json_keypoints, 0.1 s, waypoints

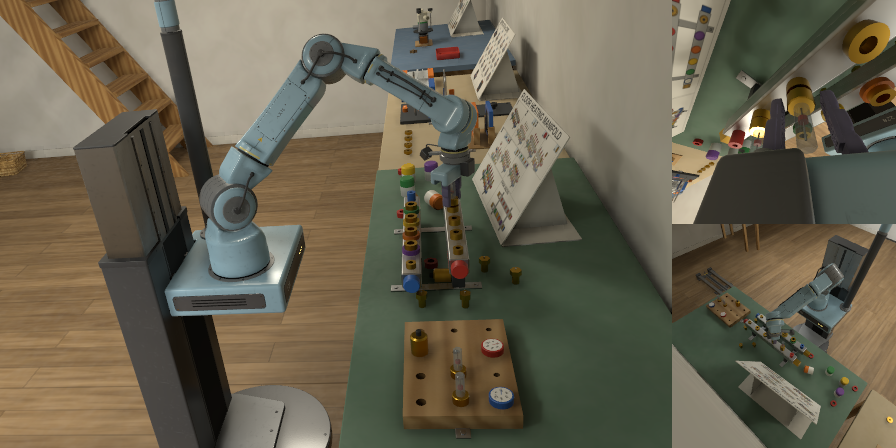R 599 54 959, -1 0 -100, -53 -85 0, 36. Base. Camera 538 -1337 1591, -15 89 -44, 99 11 -11
{"arm": {"points": [599.5, 53.8, 1079.0, 613.6, 78.2, 959.0, 583.4, 30.5, 959.1]}, "base": [0.0, 0.0, 0.000]}

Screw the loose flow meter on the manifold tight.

{"arm": {"points": [596.0, 56.0, 1079.3, 603.0, 83.5, 959.3, 586.2, 29.6, 959.2]}}
